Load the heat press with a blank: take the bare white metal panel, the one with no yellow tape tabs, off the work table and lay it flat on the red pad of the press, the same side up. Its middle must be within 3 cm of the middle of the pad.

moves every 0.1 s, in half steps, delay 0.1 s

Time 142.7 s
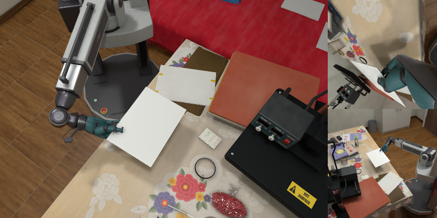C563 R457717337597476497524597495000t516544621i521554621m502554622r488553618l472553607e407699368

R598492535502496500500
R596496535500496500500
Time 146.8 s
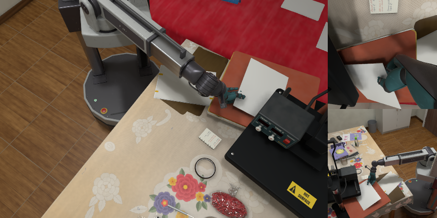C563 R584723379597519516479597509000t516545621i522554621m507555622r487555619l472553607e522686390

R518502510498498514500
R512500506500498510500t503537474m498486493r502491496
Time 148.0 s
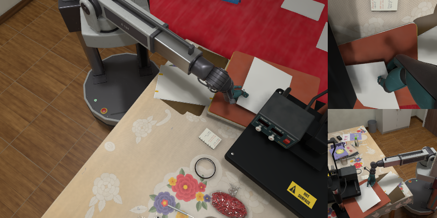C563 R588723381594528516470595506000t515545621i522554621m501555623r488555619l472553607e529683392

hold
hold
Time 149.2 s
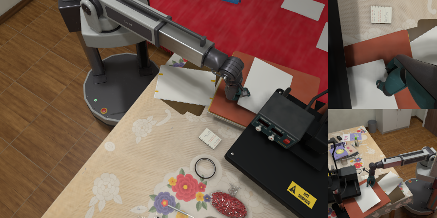C563 R588724381584553512447585495010t516537621i521562623m502561623r488562619l471559607e540676396

R484498496496498510500t500488500i500515499m501510500r500511500l500512500
R480496496t500490500i500515497m501511500r500511500l500513499
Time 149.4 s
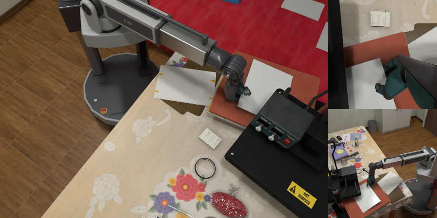C563 R587724381580559511442581492031t515525621i521573623m503569623r488567619l471571608e542675396

R474496496500500502500t500492500i499516497m501511500r500513500l501513498
R466494494t500490501i499518498m501511500r499514500l501511497
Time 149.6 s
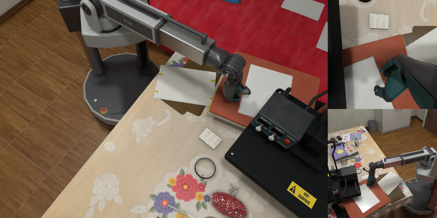C563 R585724381579560511441580491039t515521621i521577622m503574623r488573620l471577607e541674396

R454488491t500491500m500508500l501509497
R442478489t500494500i500514500m500506500l500504499
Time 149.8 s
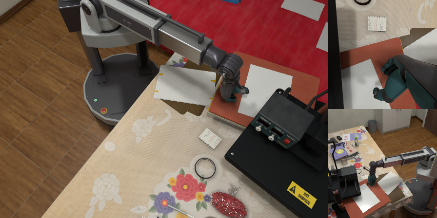C563 R581723380579560511441580492054t515514622i520583621m504582623r488584620l472586605e539673396

R432462489m500502500r500501500
R424446487r500499500l500499500
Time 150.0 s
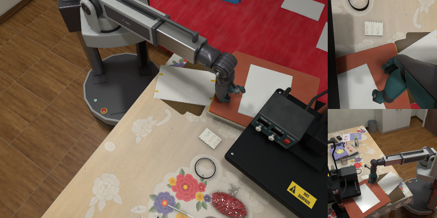C563 R574720379579560511440580492064t515511622i520593621m504586623r487587620l472589604e533671396

R420436487i501493502m500499500l500498501
R420432487i501490502
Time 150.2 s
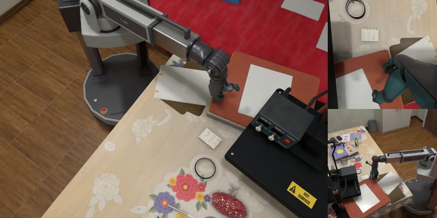C563 R568715378579560511440580492066t515510622i520596621m504586623r487586620l472588604e526667396

R426436487
R432442487
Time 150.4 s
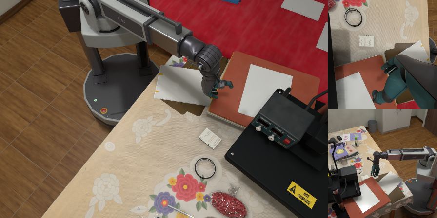C563 R558707377579560511440580492062t515510622i521588623m504585623r487586620l472587605e518661395

R442452489i500498500
R454464491
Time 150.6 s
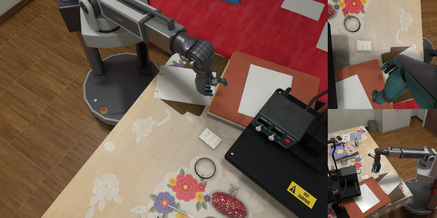C563 R551701376579560511440580492061t515510622i521586623m504585623r487586620l472587605e512656394

R468476494
R480484494
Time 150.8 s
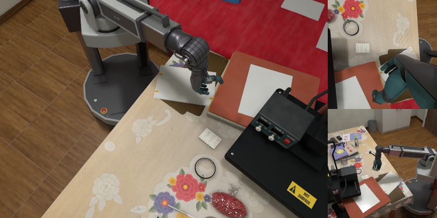C563 R546697376579560511440580492060t515510622i521585623m504585623r487586620l472587605e508653394

R490492496
hold
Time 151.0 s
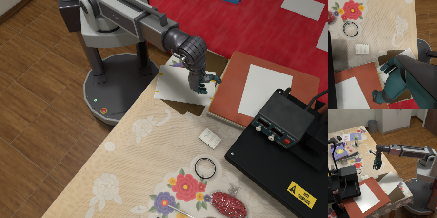C563 R545696375579560511440580492060t515510622i521585623m504585623r487586620l472587605e506651394

hold
hold
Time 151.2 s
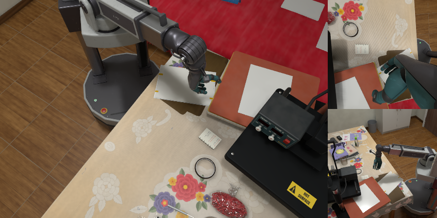C563 R545696375579560511440580492060t515510622i521585623m504585623r487586620l472587605e505651394

hold
hold
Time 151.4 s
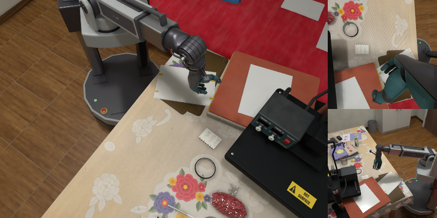C563 R545696375579560511440580492060t515510622i521585623m504585623r487586620l472587605e505651394

hold
hold
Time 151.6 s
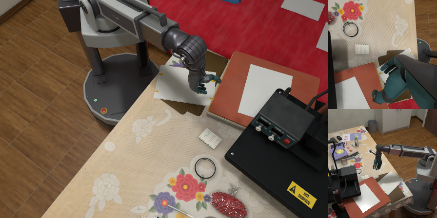C563 R545696375579560511440580492060t515510622i521585623m504585623r487586620l472587605e505651394

hold
hold
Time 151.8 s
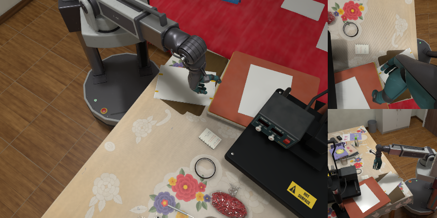C563 R545696375579560511440580492060t515510622i521585623m504585623r487586620l472587605e505651394

done
